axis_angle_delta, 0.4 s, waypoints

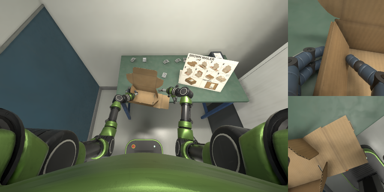R 529 -206 92, 20 11 -97, -57 -80 -20, 126, tips 0 -86 138, 12 86 140, -12 85 139. L 613 112 38, 78 -10 -62, -13 -99 -1, 31, tips 0 25 146, 12 -23 146, -12 -24 147. Base. Head 0 62. Camera 97 0 912, 47 0 -88, 0 -100 0

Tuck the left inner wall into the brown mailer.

right position: -0.7 1.4 -1.2; rotation: 0.76 0.31 -0.57 19.7; gripper: 12.6; thumb: 0.0 -0.6 -0.4; index: 0.0 0.4 -0.3; middle: 0.0 0.5 -0.4
left position: 0.0 0.0 0.0; gripper: 3.1; thumb: 0.0 0.0 0.0; index: 0.0 0.0 0.0
base: 0.0 0.0 0.0
